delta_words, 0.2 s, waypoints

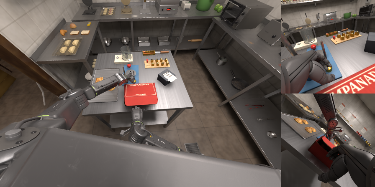R -36 597 207, -2 96 29, -7 -29 96, 51, tips 12 7 105, 18 71 105, 3 71 105, -10 71 102, -23 73 92. L -58 640 532, 50 87 4, 8 0 -100, 21, tips 12 -22 105, 18 -56 106, 3 -56 105, -11 -57 102, -23 -58 92. Base. Head 9 58. Camera 710, 0 85 53, 100 0 0

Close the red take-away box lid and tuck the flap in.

R left 2 down 10 away 20 tipnear 1 open 1t500500500i500500500r500500500l500500500 L right 0 tipaway 0 open 1t500500500r500501500l500500500 B500500501
